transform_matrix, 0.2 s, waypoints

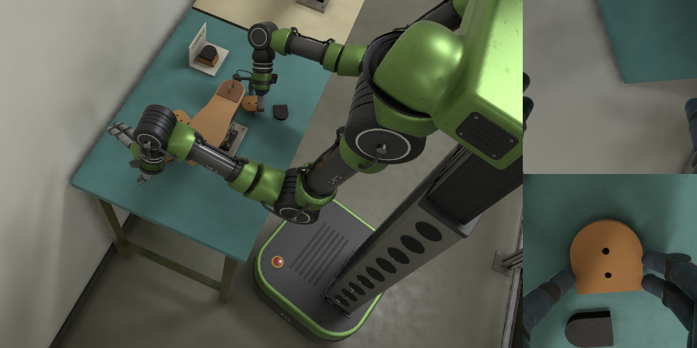R 488 -66 28, 3 2 -100, 72 -70 1, 55, tips 0 -38 145, 12 35 147, -12 34 147. L 555 389 217, 67 1 -74, -72 22 -65, 126, tips 0 75 145, 12 -74 147, -12 -74 147. Base. Camera 36 705 1293, 20 -41 -89, -78 -62 11
right matrix: 0.698 0.716 0.026 0.488 0.716 -0.698 0.018 -0.066 0.031 0.006 -0.999 0.028; gripper: 0.055; thumb: 0.000 -0.038 0.145; index: 0.012 0.035 0.147; middle: -0.012 0.034 0.147
left matrix: -0.157 -0.724 0.672 0.555 -0.975 0.221 0.010 0.389 -0.156 -0.654 -0.741 0.217; gripper: 0.126; thumb: 0.000 0.075 0.145; index: 0.012 -0.074 0.147; middle: -0.012 -0.074 0.147
base: 0.000 0.000 0.000

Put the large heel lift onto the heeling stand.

right matrix: 0.510 0.838 0.195 0.500 0.832 -0.538 0.136 -0.105 0.219 0.092 -0.971 0.052; gripper: 0.041; thumb: 0.000 -0.034 0.145; index: 0.012 0.031 0.146; middle: -0.012 0.031 0.147
left matrix: -0.157 -0.723 0.673 0.554 -0.975 0.222 0.011 0.389 -0.157 -0.654 -0.740 0.217
